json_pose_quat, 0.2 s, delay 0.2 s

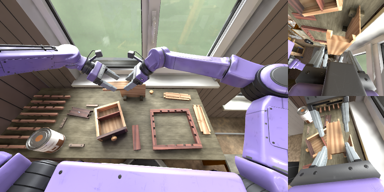R 481 110 219, -3 71 -71, 100 5 0, 56. L 479 177 223, 4 -71 -71, 100 5 0, 73. Base. Head 3 53. Camera 125 4 584, 61 3 -79, 6 -100 0
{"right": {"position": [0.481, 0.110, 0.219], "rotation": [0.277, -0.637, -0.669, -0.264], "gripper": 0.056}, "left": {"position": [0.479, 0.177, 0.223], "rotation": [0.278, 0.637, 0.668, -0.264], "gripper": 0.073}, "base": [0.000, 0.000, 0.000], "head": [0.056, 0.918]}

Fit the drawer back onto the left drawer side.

{"right": {"rotation": [0.278, -0.637, -0.669, -0.265], "gripper": 0.046}, "left": {"position": [0.477, 0.216, 0.286], "rotation": [0.279, 0.637, 0.668, -0.264]}, "base": [0.000, 0.000, -0.001]}
